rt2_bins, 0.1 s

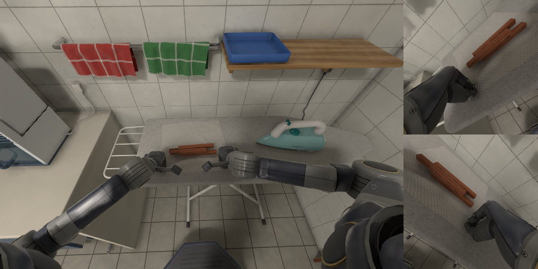R 438 -115 893, 1 1 -100, 100 7 1, 0, tips 14 42 122, 22 47 125, 6 46 124, -12 47 122, -27 49 109. L 431 133 894, 1 0 -100, -100 7 -1, 0, tips 13 -51 122, 22 -46 124, 2 -47 125, -13 -47 121, -27 -49 109. Base. Camera 110 -5 1494, 64 -4 -77, -7 -100 0

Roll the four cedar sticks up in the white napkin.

0 126 128 128 128 128 128 254 128 128 128 128 128 128 128 128 128 128 128 128 128 128 128 126 128 128 128 128 128 255 128 128 128 128 128 128 128 128 128 128 128 128 128 128 128 128 128 128
